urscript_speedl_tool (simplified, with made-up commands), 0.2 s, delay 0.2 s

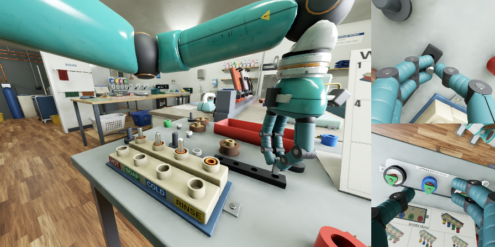R 384 -56 -133, 1 100 1, -96 0 27, 49, tips 0 -34 146, 12 33 147, -12 33 147. L 180 132 208, 1 100 -1, -6 -1 -100, 1, tips 0 10 146, 12 -8 147, -12 -8 147. Base. Camera 186, 0 28 96, 100 0 0

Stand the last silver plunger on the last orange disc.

right: speedl(in_tool([0.000, 0.000, 0.000, 0.00, 0.00, 0.00]), a=5)
right: rq_move(154)
right: set_thumb([0.000, 0.000, 0.000])
right: set_index([0.000, 0.000, 0.000])
right: set_middle([0.000, 0.000, 0.000])
left: speedl(in_tool([-0.167, 0.023, -0.141, 0.00, 0.00, 0.00]), a=5)
left: rq_move(255)
left: set_thumb([0.000, 0.000, 0.000])
left: set_index([0.000, 0.000, 0.000])
left: set_middle([0.000, 0.000, 0.000])
set_base([0.000, 0.000, 0.00])
